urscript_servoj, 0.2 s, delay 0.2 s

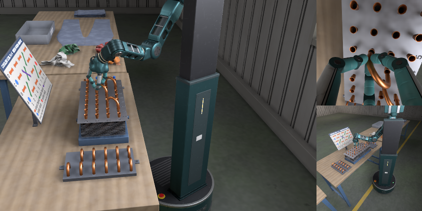R joints -104 36 76 -47 -89 -123, 63 532 193, 18 8 -98, -79 -59 -19, 7, tips 0 -12 151, 10 6 152, -10 6 152. Torso joints 821. Base. Camera -1284 1243 869, 68 -57 -46, -62 -78 3
servoj([-1.8072, 0.6283, 1.3277, -0.8141, -1.5499, -2.1489])
rq_move(243)
set_thumb([0.000, -0.012, 0.151])
set_index([0.010, 0.006, 0.152])
set_middle([-0.010, 0.006, 0.152])
set_torso([0.821])
set_base([0.000, 0.000, 0.0000])

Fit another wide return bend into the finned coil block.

servoj([-1.8098, 0.6205, 1.3092, -0.8152, -1.5337, -2.1272])
rq_move(255)
set_thumb([0.000, -0.003, 0.146])
set_index([-0.003, -0.001, 0.144])
set_middle([0.002, -0.002, 0.144])
set_base([0.000, 0.000, -0.0001])
